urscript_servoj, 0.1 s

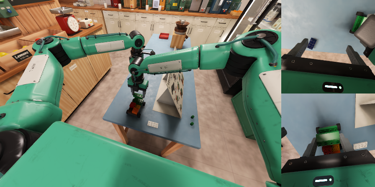R joints 105 -6 -111 87 -73 69 -90, 495 154 101, -1 -1 -100, -6 -100 1, 62. L joints 96 40 -93 95 94 -91 -38, 621 201 171, 0 0 -100, -100 6 0, 110. Torso joints 567. Base. Head 17 50. Camera 130 25 573, 61 19 -77, 30 -95 0
servoj([1.8315, -0.0990, -1.9460, 1.5271, -1.2710, 1.2005, -1.5634]) # right
rq_move(111) # right
servoj([1.6747, 0.6956, -1.6231, 1.6598, 1.6471, -1.5798, -0.6684]) # left
rq_move(0) # left
set_torso([0.567])
set_base([0.000, 0.000, 0.0000])
set_head([0.3015, 0.8683])

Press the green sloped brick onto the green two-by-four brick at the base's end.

servoj([1.8325, -0.0997, -1.9479, 1.5291, -1.2748, 1.1977, -1.5592]) # right
rq_move(136) # right
set_base([0.000, 0.000, 0.0003])
